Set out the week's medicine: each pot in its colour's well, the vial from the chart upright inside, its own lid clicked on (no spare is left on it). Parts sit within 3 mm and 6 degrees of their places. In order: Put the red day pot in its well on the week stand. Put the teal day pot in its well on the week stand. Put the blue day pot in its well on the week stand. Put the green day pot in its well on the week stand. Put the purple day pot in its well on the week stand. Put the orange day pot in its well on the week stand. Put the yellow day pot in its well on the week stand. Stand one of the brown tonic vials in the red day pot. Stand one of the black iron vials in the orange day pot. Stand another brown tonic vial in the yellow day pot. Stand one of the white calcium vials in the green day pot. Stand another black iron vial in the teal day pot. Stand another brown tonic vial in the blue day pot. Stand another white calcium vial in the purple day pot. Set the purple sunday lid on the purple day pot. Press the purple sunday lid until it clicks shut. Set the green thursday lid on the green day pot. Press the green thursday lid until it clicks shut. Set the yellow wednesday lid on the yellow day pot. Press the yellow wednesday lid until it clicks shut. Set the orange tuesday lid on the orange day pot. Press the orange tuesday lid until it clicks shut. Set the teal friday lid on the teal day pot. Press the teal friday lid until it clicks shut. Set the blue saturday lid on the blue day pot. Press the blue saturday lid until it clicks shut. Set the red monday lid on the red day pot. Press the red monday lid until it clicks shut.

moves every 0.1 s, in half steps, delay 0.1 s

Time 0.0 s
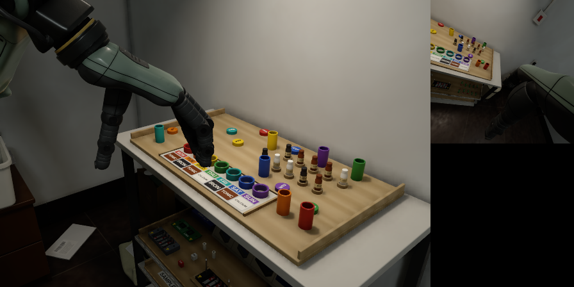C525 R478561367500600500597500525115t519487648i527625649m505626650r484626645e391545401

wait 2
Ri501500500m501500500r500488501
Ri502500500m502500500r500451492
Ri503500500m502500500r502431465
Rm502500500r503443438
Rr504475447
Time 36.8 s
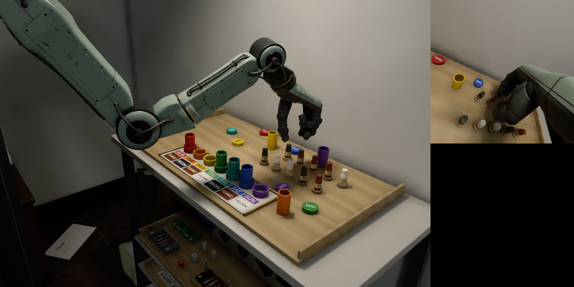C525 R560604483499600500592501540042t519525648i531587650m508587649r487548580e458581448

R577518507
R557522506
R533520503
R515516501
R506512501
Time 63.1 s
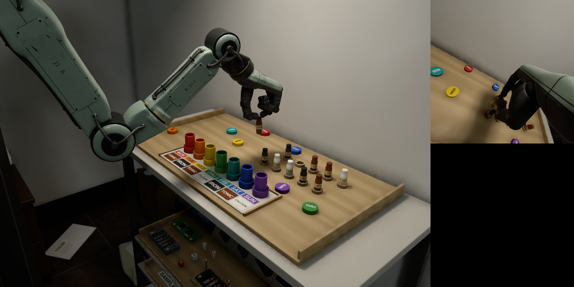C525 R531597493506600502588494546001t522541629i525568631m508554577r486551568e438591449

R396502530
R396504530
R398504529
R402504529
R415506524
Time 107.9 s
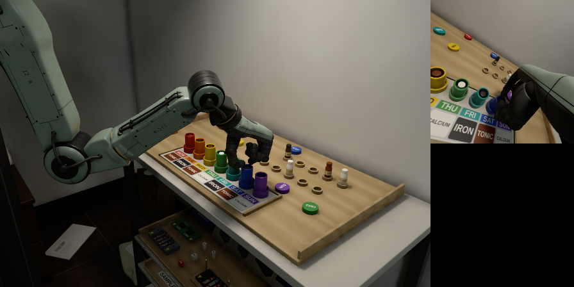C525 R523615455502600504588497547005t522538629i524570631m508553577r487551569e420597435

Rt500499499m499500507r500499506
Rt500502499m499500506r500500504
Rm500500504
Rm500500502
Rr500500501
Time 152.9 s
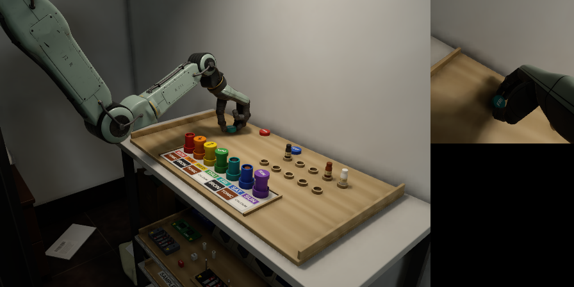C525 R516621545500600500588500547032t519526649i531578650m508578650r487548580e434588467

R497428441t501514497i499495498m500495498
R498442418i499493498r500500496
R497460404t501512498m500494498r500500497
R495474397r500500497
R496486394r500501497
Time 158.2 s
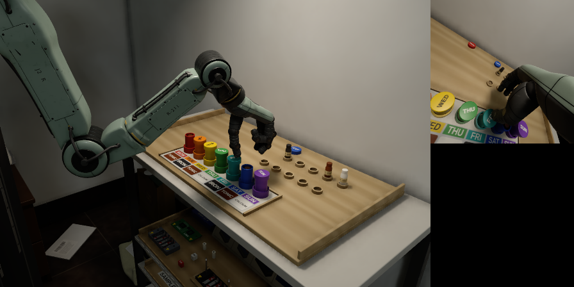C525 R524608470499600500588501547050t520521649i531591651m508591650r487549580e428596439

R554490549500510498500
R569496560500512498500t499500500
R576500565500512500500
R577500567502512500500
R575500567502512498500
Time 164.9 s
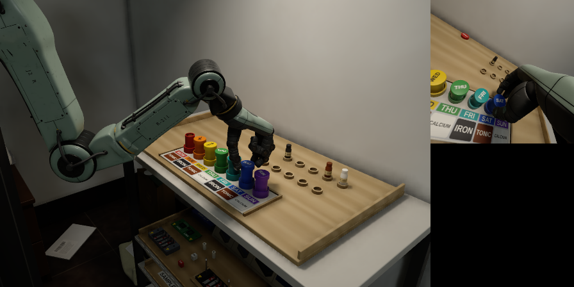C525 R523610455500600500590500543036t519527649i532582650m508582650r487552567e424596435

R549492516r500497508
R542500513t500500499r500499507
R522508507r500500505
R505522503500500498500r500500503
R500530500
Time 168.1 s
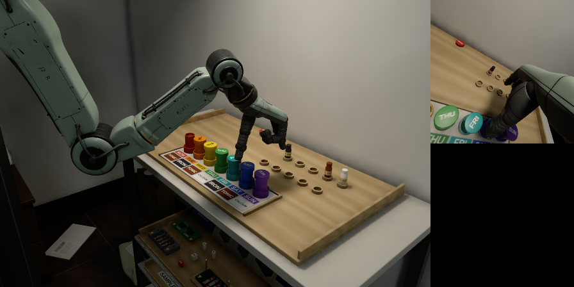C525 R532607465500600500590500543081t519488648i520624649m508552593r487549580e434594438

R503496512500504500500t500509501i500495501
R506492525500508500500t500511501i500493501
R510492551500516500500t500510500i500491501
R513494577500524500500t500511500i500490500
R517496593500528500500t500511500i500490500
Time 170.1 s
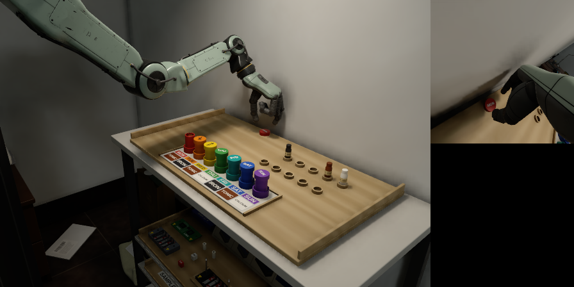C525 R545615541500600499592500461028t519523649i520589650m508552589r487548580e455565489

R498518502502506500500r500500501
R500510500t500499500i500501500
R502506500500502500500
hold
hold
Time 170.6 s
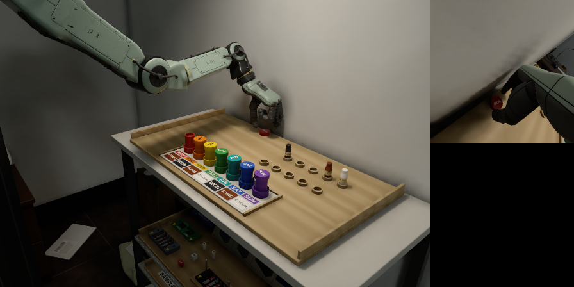C525 R545621542500600500589500455029t519523649i519590650m508552590r487548580e456563491

hold
R498510500t500503500i500498500
R498520500t500506500i500495500
R500520498i500495500
R500514498t500505500i500495500
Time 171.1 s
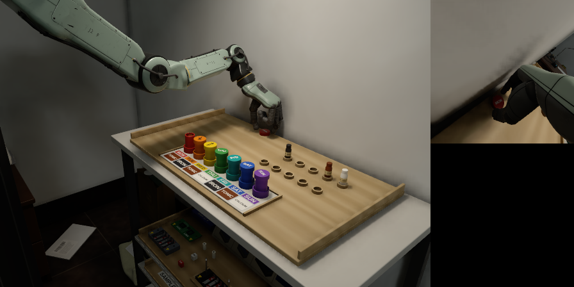C525 R545624542500600500589500454025t519526649i520588650m508552590r487548580e456562491

R500508500t500504500i500495500
Rt500504500i501495500
R498506500500500500500t500502499i500497499
R498504500t500506498i501493498m500500498r500500498
R498492500500496500500t501510498i502489498m500499496r500500496
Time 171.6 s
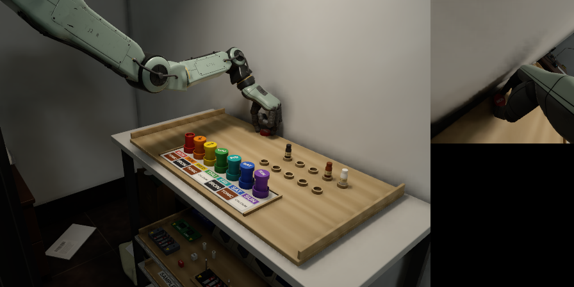C525 R545625542501600500589500454019t520530649i520584650m508552590r487548580e456562491

R496474499500494500500t501511498i502488498
R488456494500488500500t501509498i501491498m500500496r500500496
R479450488500482502500t500506499i500495499m500500496r500500497
R474450483500480502500t501507499i501493499m500500496r500500497
R462456478500480500500t501509498i501492498m500500496r500501497
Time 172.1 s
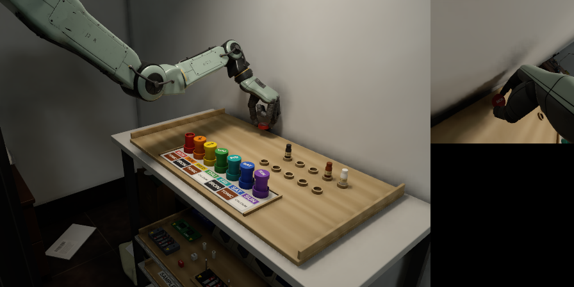C525 R543617541500600500593500462018t519530649i520583650m508552584r487548574e453568487

R451466472498478500500t501510498i501490498m500500496r500501497
R441472468498476500500t501511498i501489498m500500496r500501497
R434476464500474500500m500501497r500501497
R427484459500472502500m500501498
R418492455498470502500m500502498r500501498
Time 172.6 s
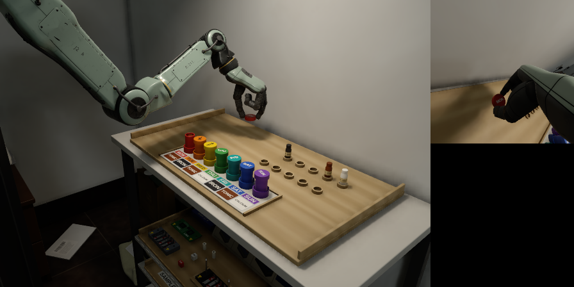C525 R529607533501600500599499484017t520531649i520582650m508552578r487550570e442581476

R411496451498468502500
R406500448498466502500
R406502448498466502500
R406502448500466502500
R404504448500464502500
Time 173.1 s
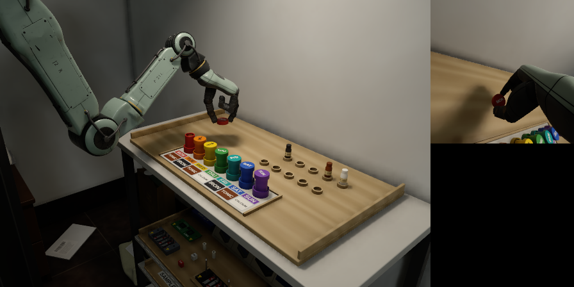C525 R508606521501600500599499511018t520531649i520582650m508554576r487551568e424594457

R416506454498468502500
R432506462498476502500
R451508474498482502500
R470508486500488502500
R486506491500494502500t501509498i501491498r500501500
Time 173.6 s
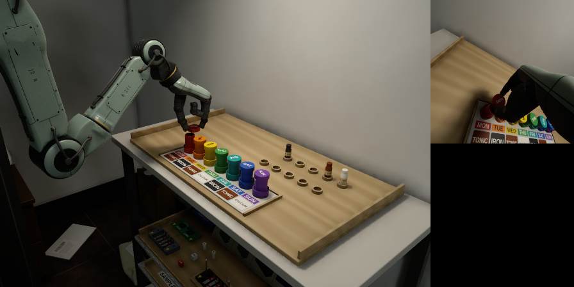C525 R484607507501600500592499540018t520531649i520582650m508554576r487551568e408598441

R493504495t501505499i501495499
R497504497498498502500t501504499i501496499m500499502r500500501
Rm500499503r500499502
R500502500t500505499i500496499r500499502
Rm500500502
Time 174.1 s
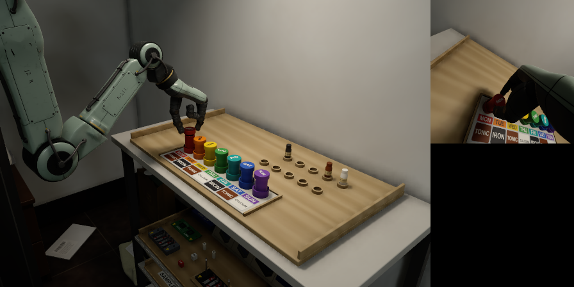C525 R482608506500600500590500543019t520530649i520583650m508553577r487551569e406599439

hold
R500502500
R500506500
R500512500
R500516500
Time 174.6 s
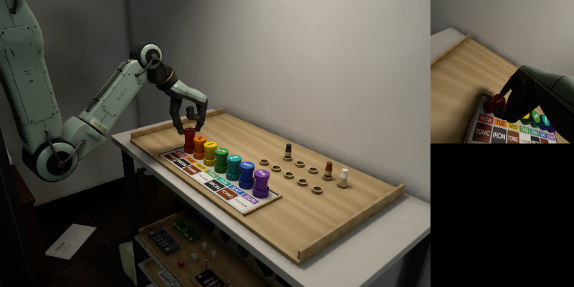C525 R482609506500600500590500543019t520530649i520583650m508553579r487551570e406599438

R500514502
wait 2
R500500500t501504499r500500501
Rt500501500i500499500
Rt500499500i500501500r500500499
R500498500r500500499
Rt500499500i500501500
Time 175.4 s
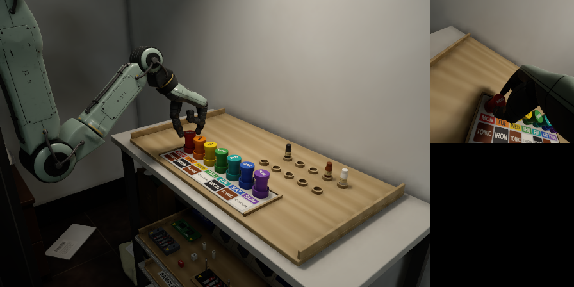C525 R482611506500600500590500543020t520530649i520584650m508553579r487551570e405599438

R502496500t500499500i500501500
R502486502t500497500i500503500
R509476504t500495500i500504500m500499503r500499503
R531482511m500499506r500499506
R551492515m500500507r500499507
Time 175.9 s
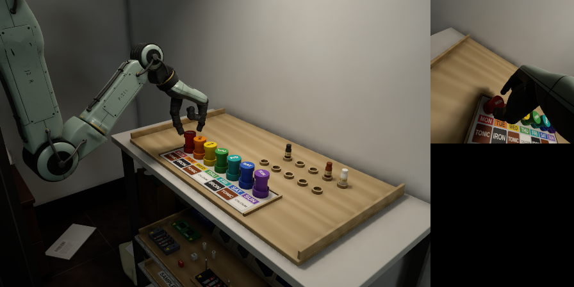C525 R483608507500600500590500543025t519526649i520587650m508553580r487550570e407599439

R542502515m500500506r500499506
R523508509r500499504
R505522503m500500502
R500530500r500500501
R498532498m500500501
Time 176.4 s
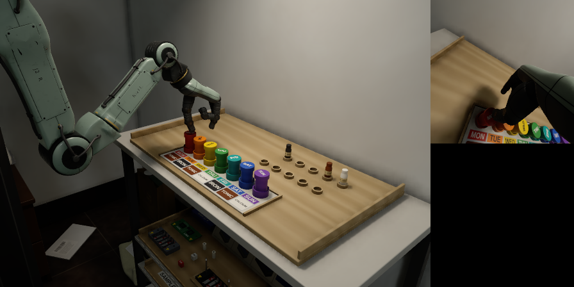C525 R492609510500600500590500543028t519523649i520589650m508552588r487548579e413598444

R500530500
hold
Rt501499501
R498526498t501497501i500502500
R500514498
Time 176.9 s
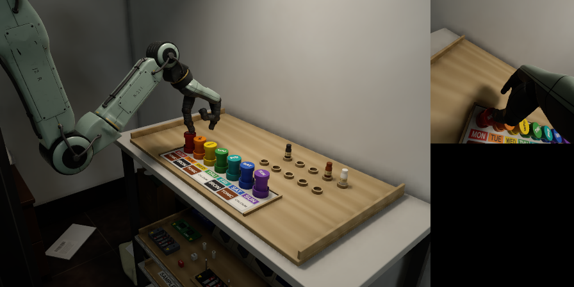C525 R491609510498600500590502543028t519523648i520589650m508552589r487549579e413598445

R500502498
R498492498t501497501
R496480499
R498458498
R500440500t500501500
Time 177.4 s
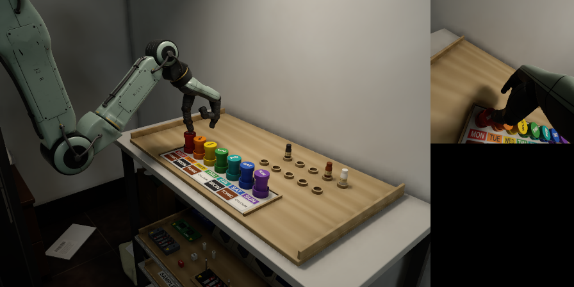C525 R491607510499600500590501543032t520520649i520591650m508552589r487549579e414598445

R500430502
R500430502
R500448500500500500500
R500468500
R500486500
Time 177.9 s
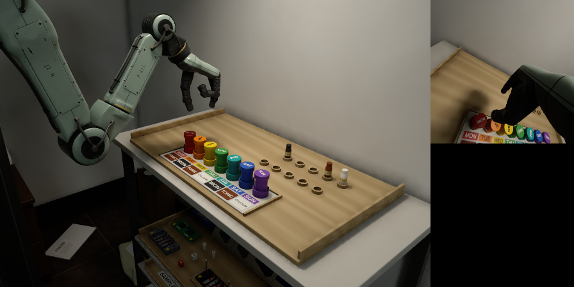C525 R491590510500600500590500543032t520521649i520591650m508552589r487549579e422595453

R500496500
hold
hold
Rt499500500i500502500m500500501
Rt499493501i502510502m499501514
Rt499480501i505522501m498511537
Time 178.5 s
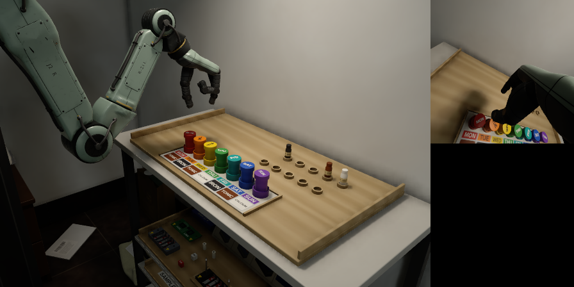C525 R491588510500600500590500543033t520520649i520593650m508552591r487549579e423595454

Rt500473499i506528499m499545553
Rt501477498i507518499m501569542
Rt500485498i506511498m502558519
Rm501527502
Ri502503499m501509499
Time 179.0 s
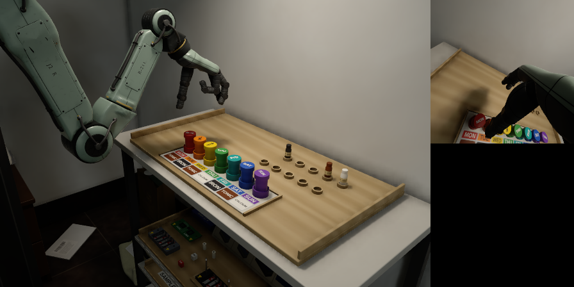C525 R491588510500600500590500543115t519488648i529623650m508621651r487549579e423595454

hold
R500502500t500504501i500495501m500496500
R498506498500498500500t500508501i500491501m500491500
R493512497500496500500t500511501i500490500m500489500
R489518496500494500500t500511500i500490499m500490500
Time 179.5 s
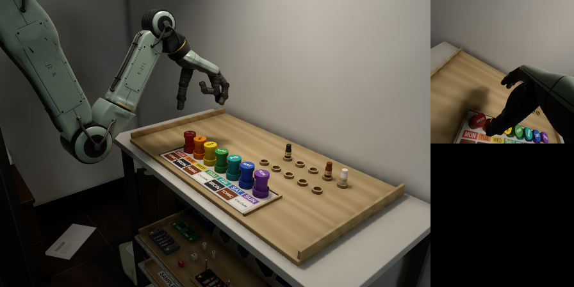C525 R491589510500600500590500544104t519494649i530617650m508618650r487549579e423595453

R484526493500490500500t500510500i500491500m500490500
R480536492500488500500t500510500i500490500m500489500
R477542491500486500500t500510500i500490500m500489500
R477544491500486500500t500511500i500489500m500489500
R482540492500488500500t500510500i500490500m500490500
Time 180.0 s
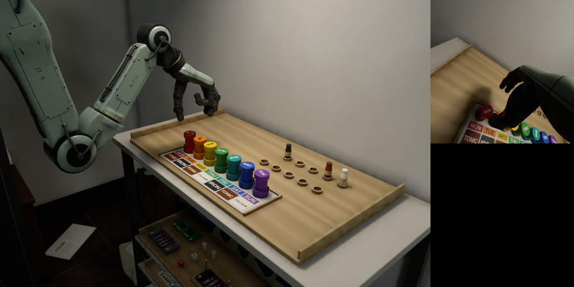C525 R486598508500600500585500553070t519511649i530601650m508600650r487549579e415597446

R486532493500490500500t500509500i500495500m500495500
R489524496502492500500t500502500i500496500m500496500
R494518499502494500500t500502500
R496514499500496500500
R498510498t501506499i500497499m500497499r500500498
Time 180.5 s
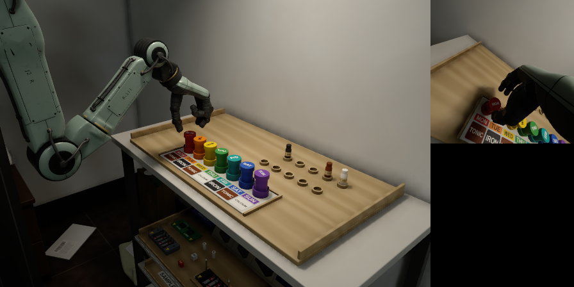C525 R483606507500600500580500560053t519519649i530592650m508591650r487549579e408599440

R500508498500498500500t500502500i501499500m500499500r500500501
R500506500r500500501
R500504500
Rt500499500m500501500
R500502500500498500500
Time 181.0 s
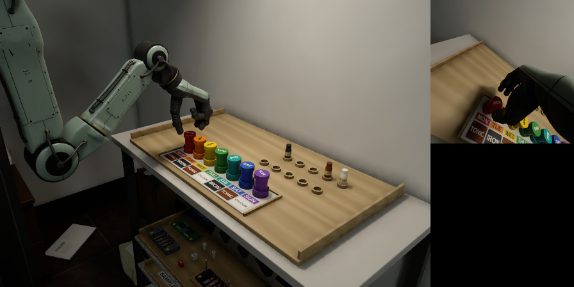C525 R482608506500600500579500561049t519522649i531591650m508590650r487549580e407599438

hold
hold
hold
R500510498t500504500i500497500m500497500
R498522498t500505500i500495500m500495500
R498524500t500505500i500495500m500495500
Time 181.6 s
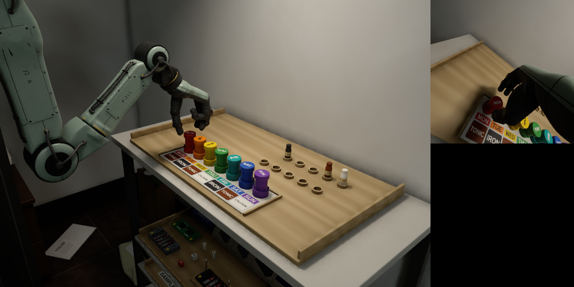C525 R482609506500600500579500562049t519522649i531590650m508590650r487549580e406599438

R500516500t500504500i500495500m500495500
R500510500t500504500i500495500m500495500
R500504500t500504500i500495500m500495500
Rt500504500i500495500m500495500
Rt500499500i500495500m500495500
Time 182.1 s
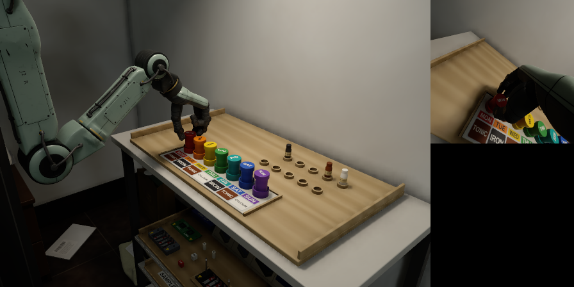C525 R482613506500600500579500562034t520529649i531581650m508582650r487549580e404599436

R500498500t500503500i499499500m500499500
R500496500500502502500t501508498i499498499m500499499r500500498
R500496500503502505500t501514497i499497499m500498498r500500496
R502498500508500506500i499495498m500496498
Ri499493498m500494498r500500496
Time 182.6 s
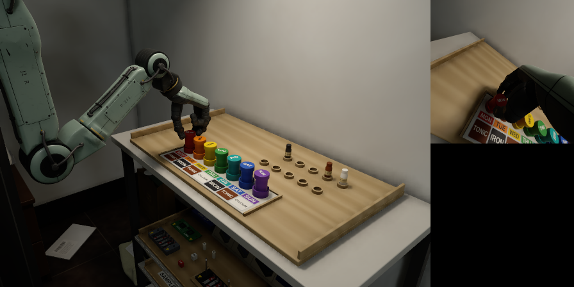C525 R482612506499600501579500561031t520531648i531580650m508581650r487549578e405599437

Rr500500497
Rr500500497
Rr500501497
Rt501508498i499495499m500496499r500500498
Rt500503500i500498500m500499500r500500501
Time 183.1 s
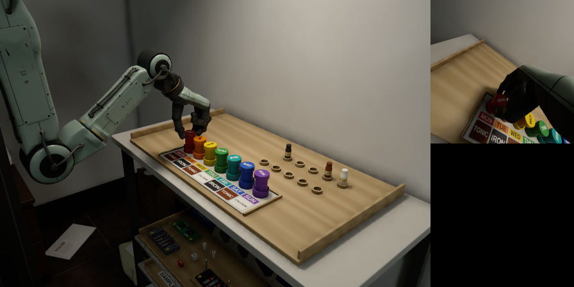C525 R482612506497600503579500561030t519531648i531580650m508580649r487549572e405599437

R500502500t500499500i500501500m500501500
R500504500
Ri500501500m500501500
Rt500499500i500501500m500501500
R500498498t500497500i500503500m500503500
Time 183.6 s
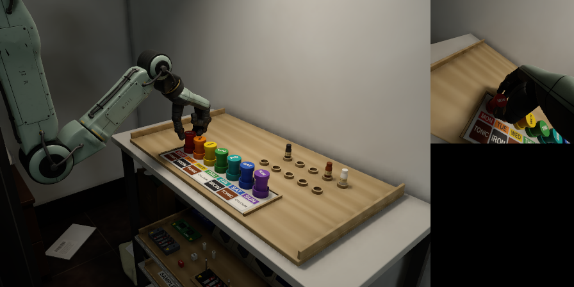C525 R482613506497600504579500561034t519529649i531581650m508582650r487549573e404599437

R498488500498500498500t500493500i500508500m500508500r500499502
R498474500495500497500i500508500m500508500r500499504
R500450502495500495500r500500505
R500428502
R500418500498500498500r500500502
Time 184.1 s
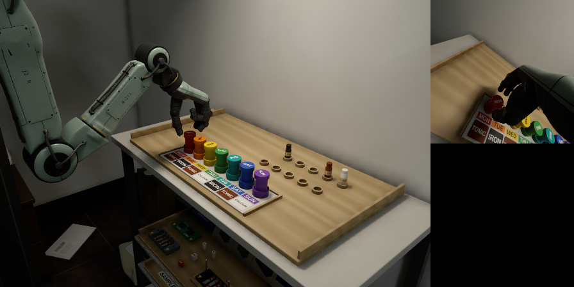C525 R482607506499600501579500561049t519522649i531590650m508590650r487548577e407599439

R500418500r500500501
R500436500r500500501
R500460500
R500482500
hold
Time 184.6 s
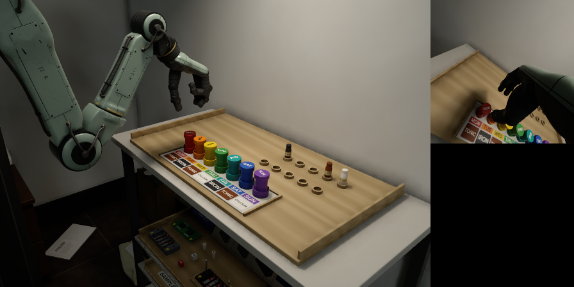C525 R482588506500600500579500561050t519521649i531591650m508591650r487548579e418597448

hold
R500514500
R500530502
R500552500
R500570500
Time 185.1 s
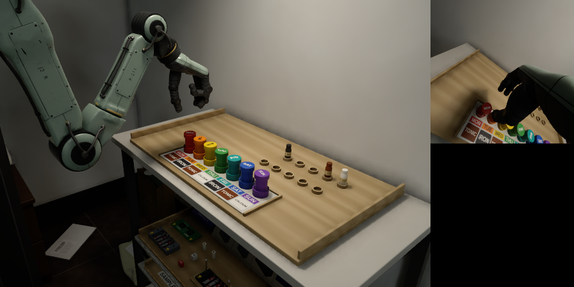C525 R482590506500600500579500561050t519521649i531591650m508591650r487548580e417597447

R500566500
R500552500
R502534500
R500522500
R500510500
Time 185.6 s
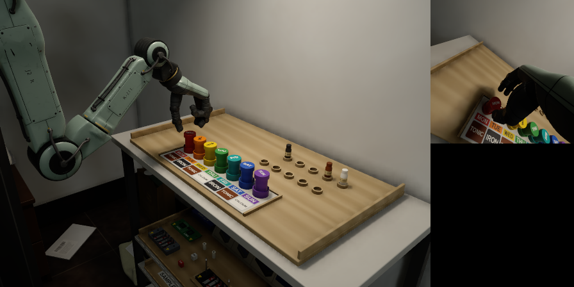C525 R482606507500600500579500561050t519521649i531591650m508591650r487548580e408599439

R500506500
hold
hold
hold
R498512500t500504500i500496500m500497500
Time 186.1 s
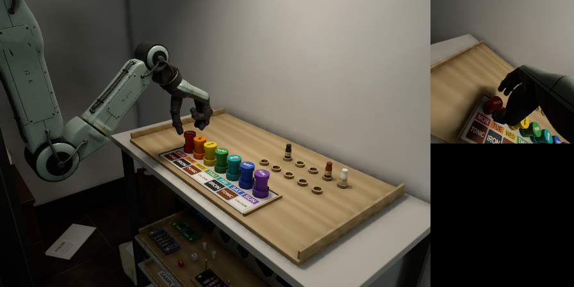C525 R482608507500600500579500561050t519521649i531591650m508591650r487548580e407599439

R498522500t500505500i500495500m500495500
R498524498t500505500i500495500
R500516500t500504500i500495500m500495500
R500510500t500504500i500495500m500495500
Rt500504500i500495500m500495500
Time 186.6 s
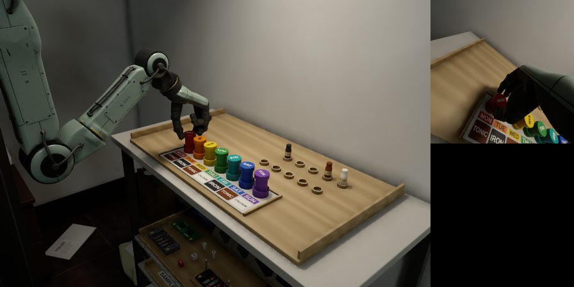C525 R482613507500600500579500561037t519527649i531583650m508584650r487548580e404599437

Rt500504500i500495500m500495500
Rt500499500i500498500m500495500
R500498500t500503499m500499499
R500496500500498502500t501509498i499497499m500499499r500500498
R502498500501498506500t501514497i499495498m500497498r500500496
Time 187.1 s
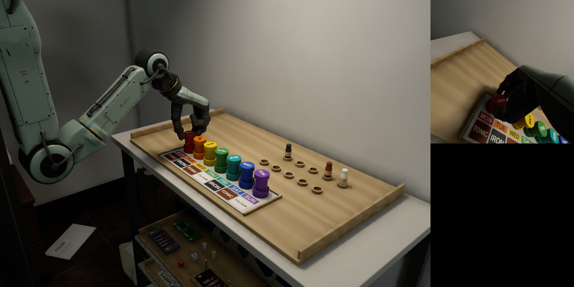C525 R482613507500600500579500561032t519529649i531580650m508580650r487548579e404599437

R502498498502500510500t501512498
Ri499494499m500494499r500500496
Rr500500497
Rr500500497
R500500500r500501497
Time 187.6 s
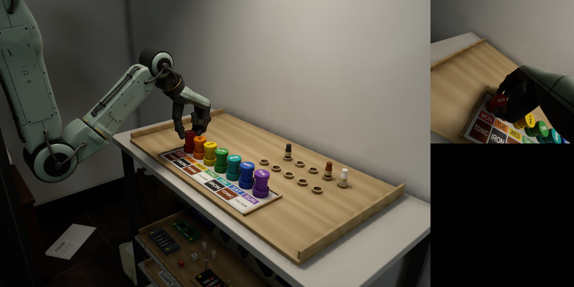C525 R482612506495600501579503562030t519531649i531580650m508580650r487549573e406599438

Rt501508499i499496499m500496499r500500498
R500502500t500503500i500499500m500499500r500500501
Rt500500499i500501500m500501500
R500502500t500500499
R500502500t500499500i500501500m500501500
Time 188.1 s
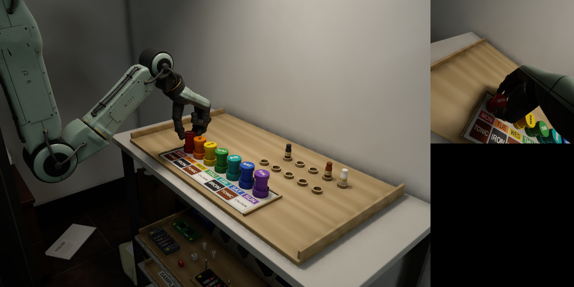C525 R482613507495600501579503562033t519529649i531581650m508582650r487549573e406599438

Ri500501500m500501500
R500498500t500497500i500503500m500503500
R498488500500500498500t500494500i500508500m500507500r500499502
R498472500499500494500t501493500i500509500m500508500r500499504
R498450500498500492500t501496500r500500505
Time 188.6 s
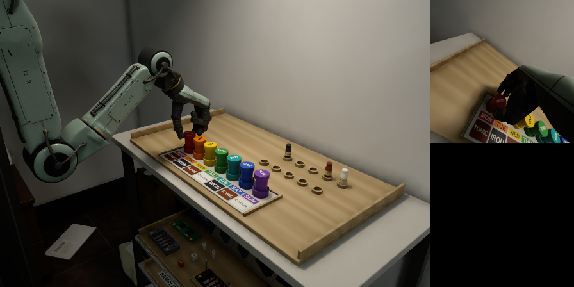C525 R482611507497600501579502562044t519524649i531587650m508587650r487548574e406599438

R500430500499500494500r500500504
R500418500
R502418500
R502438500r500500501
R500462500
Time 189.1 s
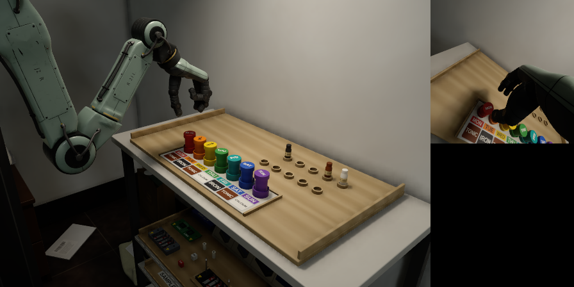C525 R482591507501600501579499562050t520522649i531591650m509591650r487548579e415597445

R500482500
R500494500
hold
hold
hold
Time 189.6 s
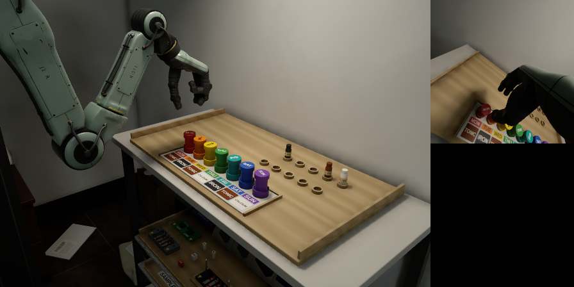C525 R482588507500600500579500562050t520521649i531591650m509591650r487548580e419596449

hold
hold
hold
hold
hold
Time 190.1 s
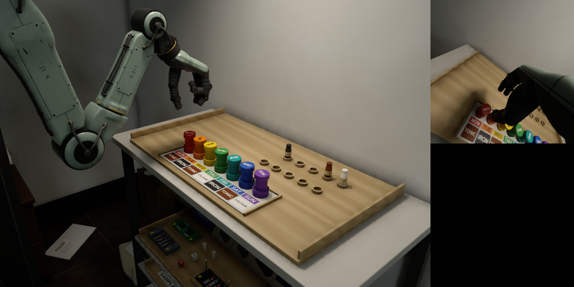C525 R482588507500600500579500562050t520521649i531591650m509591650r487548580e419596449

done
